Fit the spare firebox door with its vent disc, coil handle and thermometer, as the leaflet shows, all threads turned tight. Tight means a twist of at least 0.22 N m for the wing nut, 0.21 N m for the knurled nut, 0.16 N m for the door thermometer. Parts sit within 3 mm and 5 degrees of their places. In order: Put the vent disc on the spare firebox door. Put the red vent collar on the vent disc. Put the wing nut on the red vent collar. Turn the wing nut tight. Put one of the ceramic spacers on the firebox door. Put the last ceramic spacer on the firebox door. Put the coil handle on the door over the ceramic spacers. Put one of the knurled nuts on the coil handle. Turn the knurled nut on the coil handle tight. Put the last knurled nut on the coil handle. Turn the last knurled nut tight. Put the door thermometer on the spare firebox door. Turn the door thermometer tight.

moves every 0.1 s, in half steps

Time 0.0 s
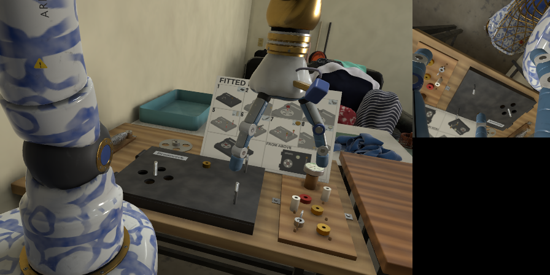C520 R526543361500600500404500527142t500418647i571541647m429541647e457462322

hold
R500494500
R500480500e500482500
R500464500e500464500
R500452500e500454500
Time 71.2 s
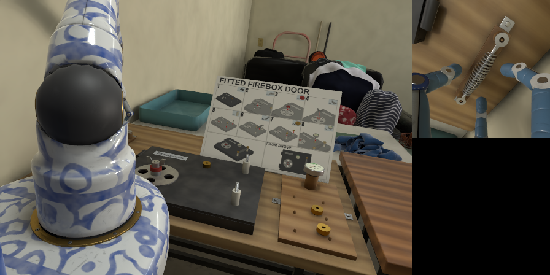C520 R426582483500600499403501526064t500460647i534520647m466520647e442478415

R485528506
R494512501
hold
R500500500
hold
hold
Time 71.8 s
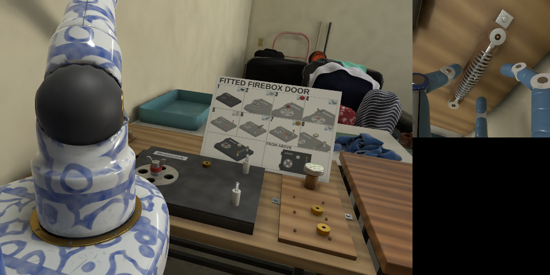C520 R423588484500600500403500525064t500460647i534520647m466520647e440481417

R507514508
R509528515500502500500
R507536513
R503536505
R500530500
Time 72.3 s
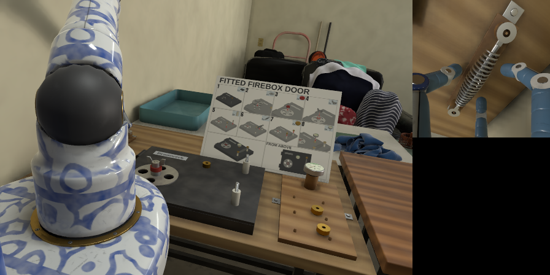C520 R424594486500600500404500526064t500460647i534520647m466520647e441486420

R500524500
R500512500
hold
hold
hold
Rt500505500i496497500m504497500
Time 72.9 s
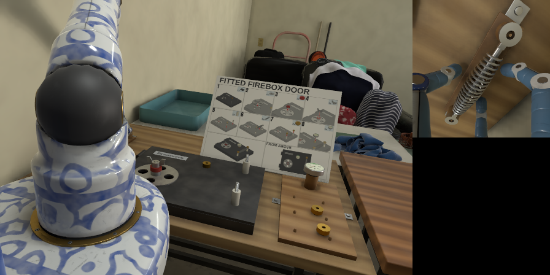C520 R424598486500600500404500526064t500460647i534520647m466520647e440487421

hold
Rt500505500i495497500m504497500
Rt500505500i495498500m504498500
Rt500505500i495498500m504498500
Rt500505500i495497500m504498500
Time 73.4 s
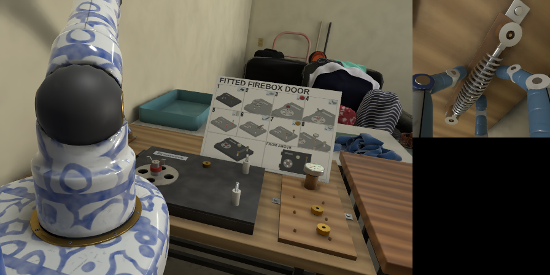C520 R424598486500600500404500526049t500469647i528516647m471517647e440487421

Rt500505500i496497500m500499500
Rt500505500i496497500m499500500
Rt500500501i495497500
Rt500504499i495497498m506496498
Rt500513495i484491493m518489493
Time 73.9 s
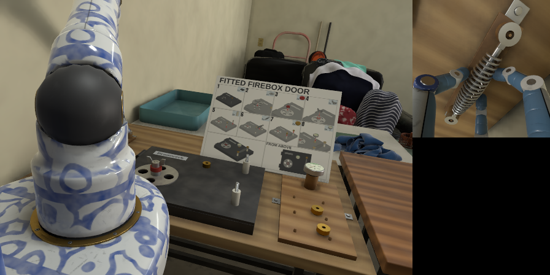C520 R424598486500600500404500526040t500472647i521514646m474516646e440487421

Rt500523489i476485485m527484486
R500486500t500525488i477483485m524484487
R500464500t500528486i484482488m515484491
R500448500t500527487i492482493m505484495
R500444500i496481495m503483496
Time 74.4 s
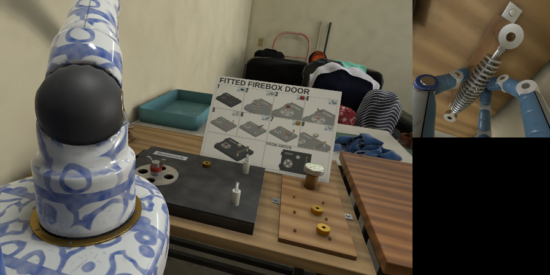C520 R424590486500600500404500526022t500473647i507512641m491513641e441484419

R500458500i497480494m502483495
R500478500
Ri498479493m501482495
R500498500t500528486i499479494
Ri500479494m500482496
R500486500i501479494m499482496
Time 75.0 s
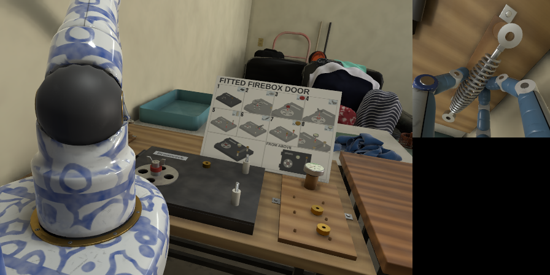C520 R424586486500600500404500526022t500472647i507511641m490511642e441481418

R500462500501500498500i502478495m498482497
R509444492m497482496
R525438479500500497500
R551448461500500497500t500530485i502480495m496481496
R578468444501498496500
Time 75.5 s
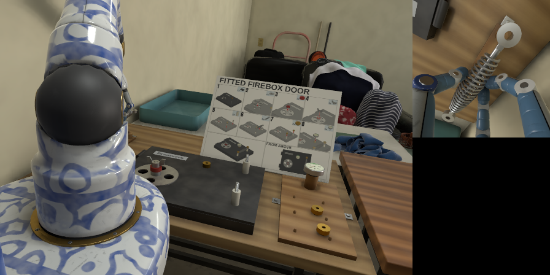C520 R429574482501600501403501526022t500471647i508510642m490510642e444472411

R597486429e534444448
R604494421500498497500
R605498420498500496500
R606498421498500496500t500531484i503480496m496482497
R608500422498498496500
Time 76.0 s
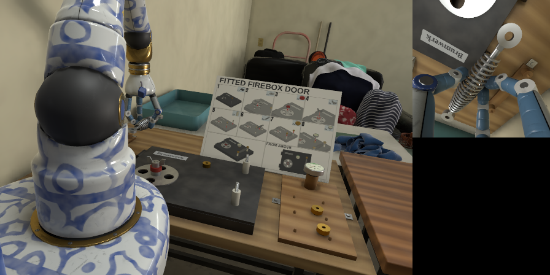C520 R456573463504600502403503525022t500470647i507509642m489510642e455459397

R608498420
R606498421498500496500
R606498421498500496500
R605500423500498497500
R605498423501498496500
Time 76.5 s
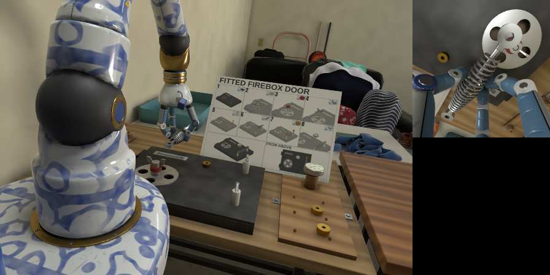C520 R484573442506600502403505524022t500470647i507509642m489510643e465452385

R606498421
R604498421498500496500
R601500425498500496500
R595502430499498494500
R576508443
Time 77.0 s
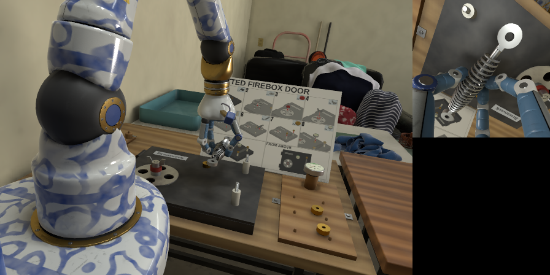C520 R511573422509600503403508522022t500470647i507509642m489510643e473450376

R549518465
R524520486
R509510495
R501502498
hold
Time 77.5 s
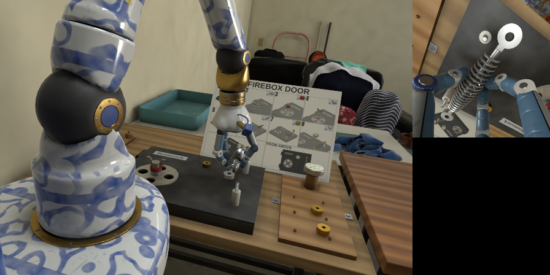C520 R518576417509600502403509522022t500470647i507509642m489510643e477451377

hold
hold
hold
R514498508
R528500517
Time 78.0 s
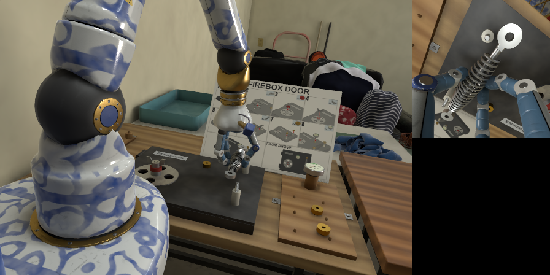C520 R520576418510600502403509522022t500470647i507509642m489510643e477451378

R532508518503498500500
R524514514
R514514508
R506512502
R501510498
